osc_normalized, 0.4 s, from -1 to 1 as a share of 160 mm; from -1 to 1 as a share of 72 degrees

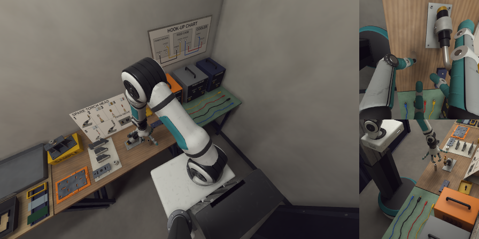R 495 178 164, 11 4 -99, 66 -75 4, 53, tips 0 -34 147, 108 -35 134, 20 28 146, -20 28 147, -110 -36 132. Base. Camera 5 154 1006, 49 -27 -83, -48 -88 0

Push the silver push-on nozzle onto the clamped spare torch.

[-0.035, -0.005, -0.325, -0.042, 0.068, 0.241, 0.33, 0.000, 0.000, 0.000, 0.005, -0.001, 0.002, 0.000, 0.000, 0.000, 0.000, 0.000, 0.000, 0.000, 0.000, 0.000, 0.000, 0.000, 0.000]
